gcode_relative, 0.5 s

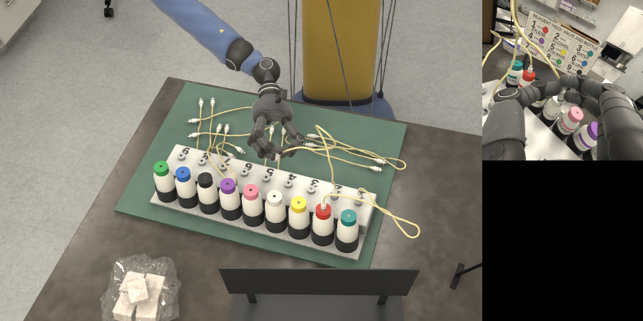R 1027 -162 241, 96 19 -22, 25 -91 34, 0, tips 0 -13 159, 15 4 159, -15 13 161. Base. Camera 2120 -38 1548, -63 -13 -77, -10 99 -8

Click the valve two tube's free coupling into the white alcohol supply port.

G91 G1 X43.2 Y-13.6 Z-18.1 A19.5 B-7.2 C-10.2 S0.0
